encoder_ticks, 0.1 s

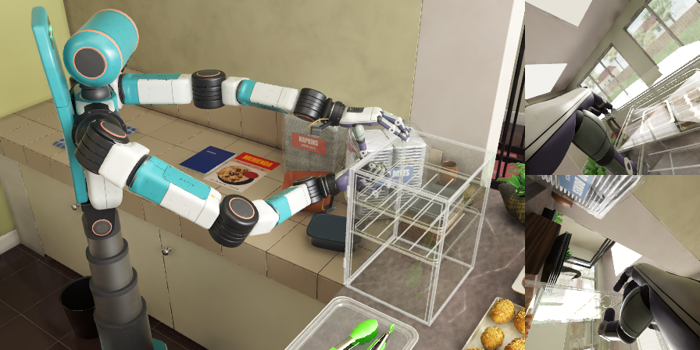R joints 58 29 -71 69 -55 -65 46, 753 -273 190, 58 -82 0, 71 50 50, 13, tips 16 25 104, 19 71 104, 7 34 82, -8 29 72, -18 31 64. L joints 93 -17 -86 39 37 -25 51, 719 -308 327, 51 -37 -78, -62 46 -63, 93, tips 15 10 122, 21 -99 121, 4 -99 123, -13 -105 120, -28 -102 98. Torso joints 381. Camera 30 -1411 983, 27 82 -50, 94 -33 -3
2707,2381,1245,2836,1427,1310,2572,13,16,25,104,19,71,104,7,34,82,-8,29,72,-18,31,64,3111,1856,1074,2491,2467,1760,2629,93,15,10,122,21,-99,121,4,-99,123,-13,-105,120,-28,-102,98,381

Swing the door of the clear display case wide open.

2708,2365,1248,2815,1427,1299,2569,19,16,21,104,17,73,105,7,36,86,-9,31,77,-18,31,67,3118,1836,1066,2453,2549,1756,2565,80,15,10,122,21,-101,120,5,-89,124,-13,-105,119,-28,-102,98,381
